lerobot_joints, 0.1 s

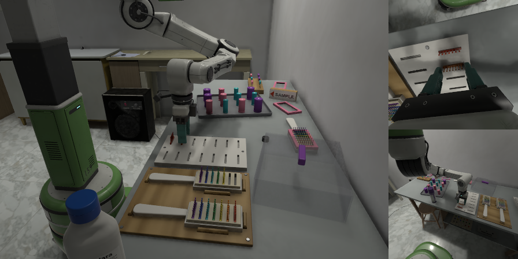R joints -27 64 107 130 -60 -94 -105, 520 -192 886, 0 0 -100, 0 100 0, 54. Torso joints 476. Base. Camera 690 -987 1314, -15 88 -45, 99 15 -3
{"j1.pos": -27.0, "j2.pos": 64.1, "j3.pos": 107.3, "j4.pos": 129.7, "j5.pos": -59.5, "j6.pos": -94.0, "j7.pos": -105.5, "grip.pos": 57, "t1.pos": 476.1, "forward.pos": 0.0, "left.pos": 0.0, "turn_left.pos": 0.0}

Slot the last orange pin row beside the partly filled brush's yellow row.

{"j1.pos": -27.0, "j2.pos": 64.1, "j3.pos": 107.3, "j4.pos": 129.7, "j5.pos": -59.5, "j6.pos": -94.0, "j7.pos": -105.5, "grip.pos": 43, "t1.pos": 476.1, "forward.pos": 0.0, "left.pos": 0.0, "turn_left.pos": 0.0}
